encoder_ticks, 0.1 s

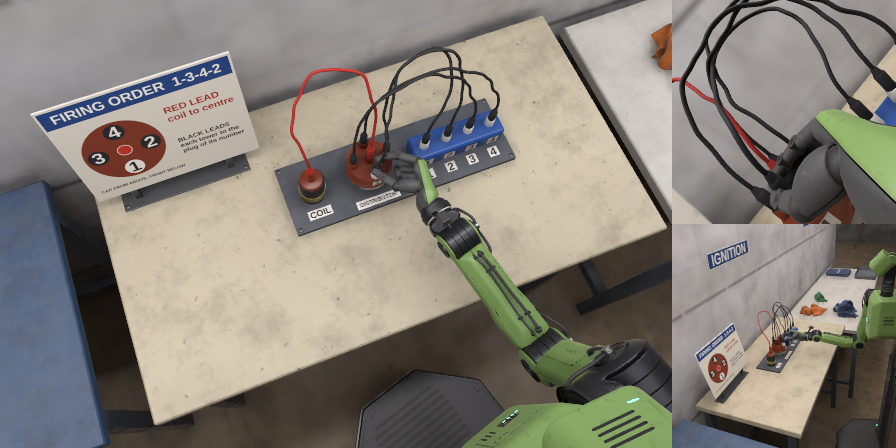R joints 5 8 100 -20 94, 627 -184 138, 81 58 -10, 59 -81 0, 9, tips 14 34 123, 23 58 125, 8 59 125, -10 44 56. Torso joints 789. Base. Camera 280 177 1242, 26 -18 -95, -59 -81 0
2100,2138,3191,1821,3122,9,14,34,123,23,58,125,8,59,125,-10,44,56,789,0,0,2048

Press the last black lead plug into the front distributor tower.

2100,2138,3181,1831,3122,0,17,62,112,21,46,120,6,44,117,-10,44,55,789,0,0,2048
